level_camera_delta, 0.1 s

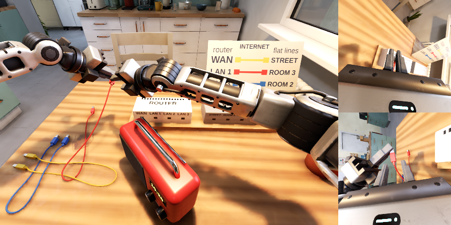R -159 256 447, -74 39 54, 55 82 17, 34. L -204 260 505, 41 65 64, 82 -57 5, 7. Base. Camera 1224, 0 65 76, 100 0 0

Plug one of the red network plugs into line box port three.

R496502503 L500500500500500500494 B500500500
